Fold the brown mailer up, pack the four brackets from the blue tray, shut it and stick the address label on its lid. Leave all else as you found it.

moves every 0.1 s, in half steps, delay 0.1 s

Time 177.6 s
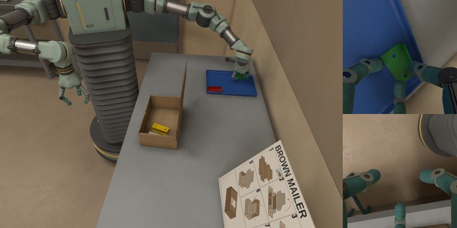C545 R393662435500600500576501565064t500460647i534520646m466520647e324588440 L604688521522588541500458591038t500522647i530476650m482489647e544608544

L509492519464500511500i495507499
L505494514470502510500i490512497
L503500510480502507500i490512497
L501506506485500507500
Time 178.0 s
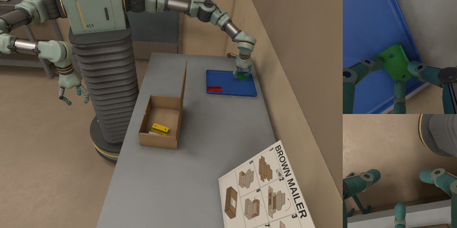C545 R392662435500600500576500565064t500460647i534520646m466520647e324588440 L605688524516596524503475597032t500522647i524484648m482489647e545606552

L502510504490500503500
L500512503493500502500
L498508499493500502500
L496504495494500501500
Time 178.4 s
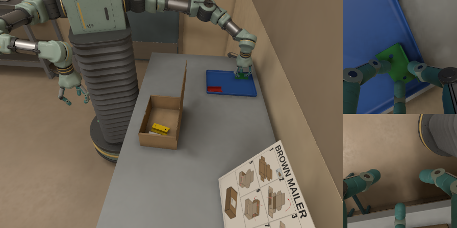C545 R392662435500600500576500565064t500460647i534520646m466520647e324588440 L606690524514597519504480598028t500522647i519488647m482489647e544607552

L497498490492500501500
L496498485492500501500
L496498482492500501500
L495498479490502503500
